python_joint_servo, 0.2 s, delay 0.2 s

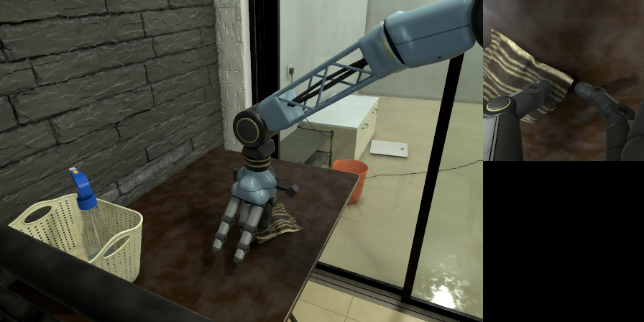R joints 4 76 1 48 -1 54 -88, 970 -65 769, 4 -1 -100, 9 100 0, 34, tips 0 -30 176, 30 125 157, 0 28 178, -30 125 157. Torso joints 546. Camera 632 565 1299, 46 -78 -43, -87 -49 -5
arm.servo_j([0.075, 1.323, 0.011, 0.837, -0.017, 0.944, -1.541])
arm.gripper.move(0.034)
arm.move_thumb(0.000, -0.030, 0.176)
arm.move_index(0.030, 0.125, 0.157)
arm.move_middle(0.000, 0.028, 0.178)
arm.move_ring(-0.030, 0.125, 0.157)
torso.move(0.546)

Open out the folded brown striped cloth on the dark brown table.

arm.servo_j([0.068, 1.244, -0.027, 0.944, -0.001, 0.888, -1.418])
arm.move_thumb(0.000, -0.031, 0.176)
arm.move_ring(-0.030, 0.124, 0.157)
